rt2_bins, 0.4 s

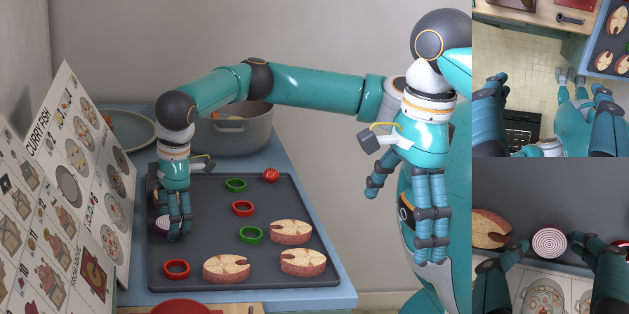R 602 -142 27, 0 -2 -100, -16 99 -2, 66, tips 0 -42 146, 12 41 147, -12 41 147. L 376 244 264, 0 0 -100, 0 -100 0, 126, tips 0 75 145, 12 -74 147, -12 -74 147. Base. Camera 776 783 651, -27 -85 -45, -96 26 8

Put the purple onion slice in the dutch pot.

0 128 128 126 128 128 128 143 128 135 128 128 121 128 128 121 128 128 128 128 128 128 128 0 128 128 128 128 128 128 128 128 128 128 128 128
